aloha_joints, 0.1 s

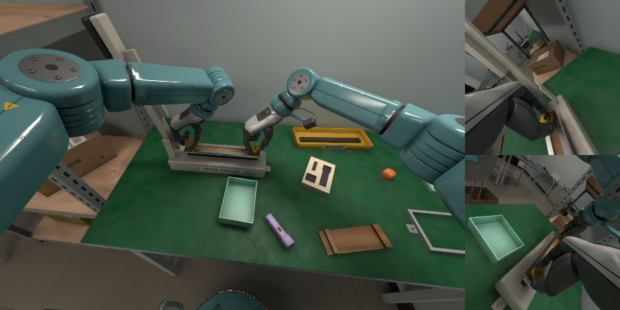R joints 88 22 -82 68 110 -68 -57, 550 -49 109, 0 -1 -100, -10 99 -1, 10, tips 15 29 124, 16 64 125, 7 44 71. L joints 105 8 -113 65 87 -105 150, 561 167 110, 0 0 -100, 11 -99 0, 10, tips 16 -29 124, 15 -64 125, 7 -43 72. Torso joints 281. Base. Camera 157 4 513, 66 3 -75, 5 -100 0
[1.827, 0.146, -1.978, 1.138, 1.517, -1.831, 2.612, 0.10, 0.016, -0.029, 0.124, 0.015, -0.064, 0.125, 0.007, -0.043, 0.072, 1.539, 0.386, -1.438, 1.188, 1.912, -1.181, -0.989, 0.10, 0.015, 0.029, 0.124, 0.016, 0.064, 0.125, 0.007, 0.044, 0.071, 0.281, 0.000, 0.000, 0.000]

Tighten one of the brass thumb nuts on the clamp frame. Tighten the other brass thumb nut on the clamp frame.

[1.897, 0.249, -2.024, 1.423, 1.371, -1.681, 2.413, 0.00, 0.017, -0.048, 0.118, 0.018, -0.047, 0.119, 0.007, -0.043, 0.069, 1.590, 0.510, -1.551, 1.460, 1.698, -0.908, -0.396, 0.00, 0.017, 0.046, 0.118, 0.018, 0.044, 0.118, 0.007, 0.044, 0.068, 0.280, 0.000, 0.000, 0.000]
